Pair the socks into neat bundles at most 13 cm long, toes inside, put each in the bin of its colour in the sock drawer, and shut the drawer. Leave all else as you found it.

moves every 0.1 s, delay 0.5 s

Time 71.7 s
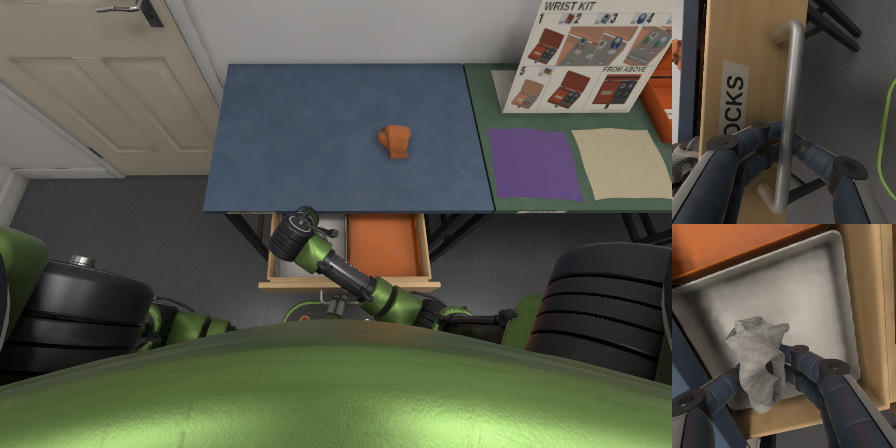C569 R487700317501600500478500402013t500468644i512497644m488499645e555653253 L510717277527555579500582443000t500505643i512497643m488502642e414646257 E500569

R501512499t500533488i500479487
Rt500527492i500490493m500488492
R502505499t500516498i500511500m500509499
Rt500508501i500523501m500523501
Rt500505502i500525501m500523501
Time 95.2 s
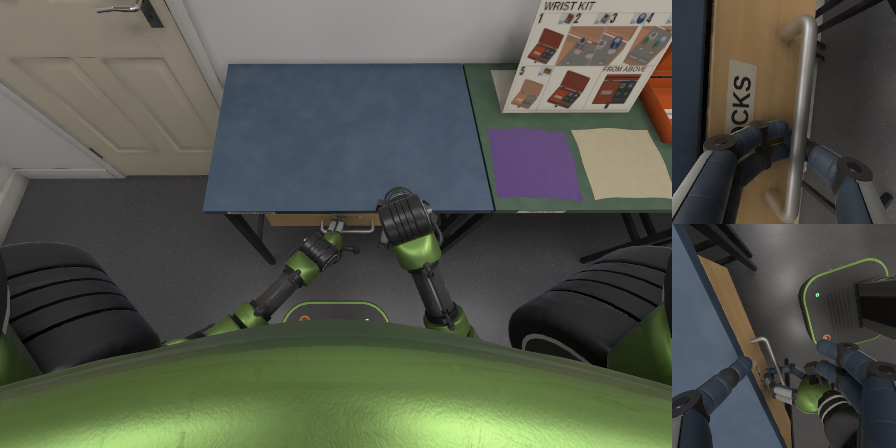C569 R540674316500600500478500403063t500459645i512540647m488540647e571651227 L511716334527554580500583444000t500513644i512492644m488500642e439652238 E500569

L489485462t500510500i500490500m500471498
L488482455i500494500m500498500
L488479449t500505500m500512501
L488477445m500516502
L489477447m500510501
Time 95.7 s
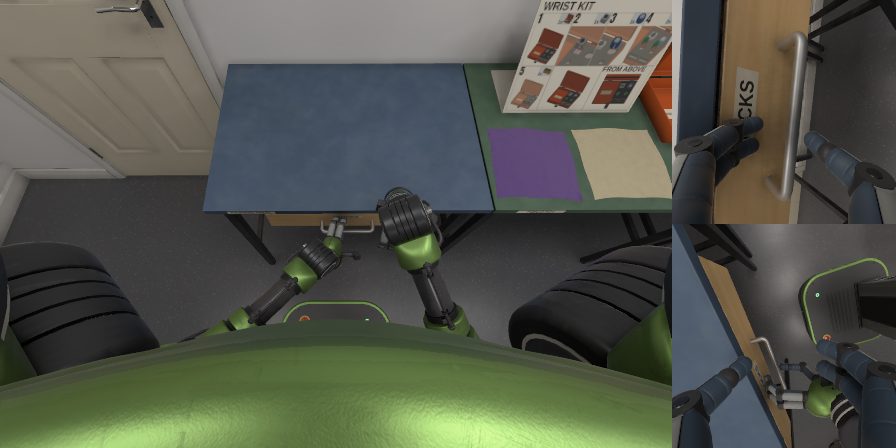C569 R540674316500600500478500403063t500459645i512540647m488540647e571651227 L510714329527554579500583444045t500529646i512470647m488463646e435651236 E500569

L491483461
hold
hold
Lm500501500
hold
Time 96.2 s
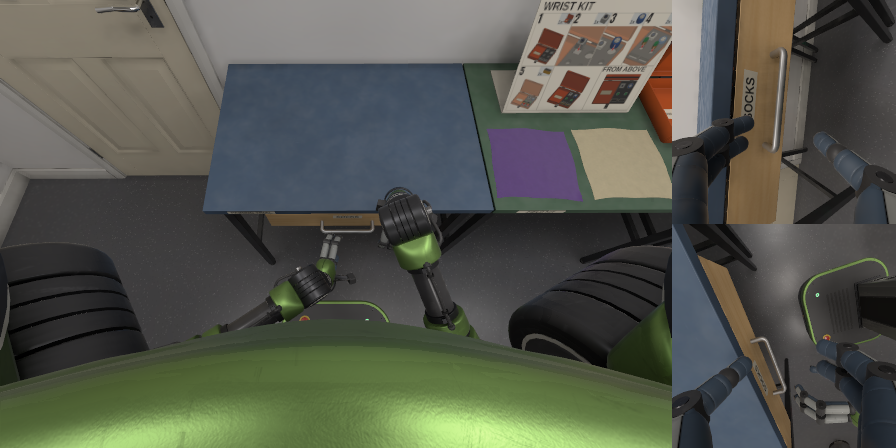C568 R540674316500600500478500403063t500459645i512540647m488540647e571651228 L505706310527555579499582443061t500538646i512462647m488459646e420647231 E500569

hold
hold
hold
R500500501
hold
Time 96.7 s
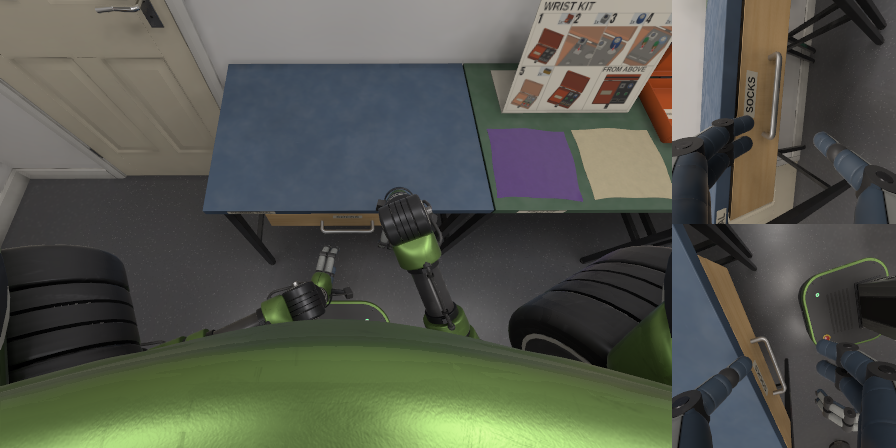C569 R540674316500600500478500403063t500459645i512540647m488540647e571651228 L503702303527555579499582443060t500539646i512462647m488461647e411644233 E500569

hold
hold
hold
hold
hold
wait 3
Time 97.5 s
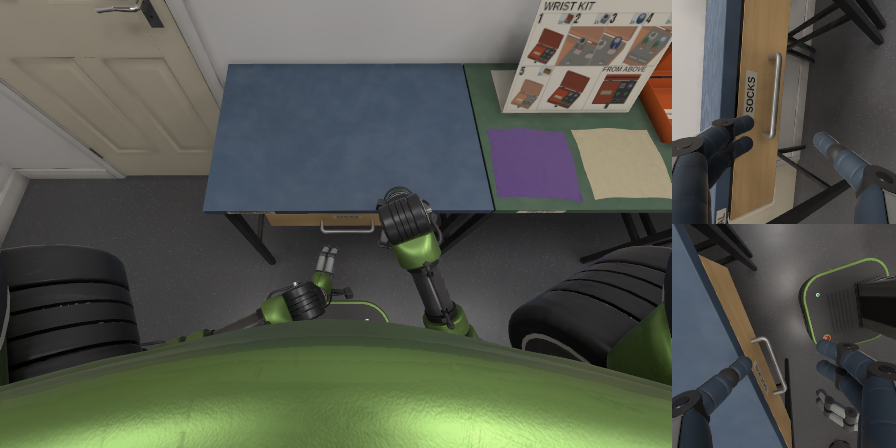C569 R540674317500600500478500403063t500459645i512540647m488540647e571651228 L503703303527555579499582443060t500539646i512462647m488462647e411643233 E500569

hold
hold
hold
hold
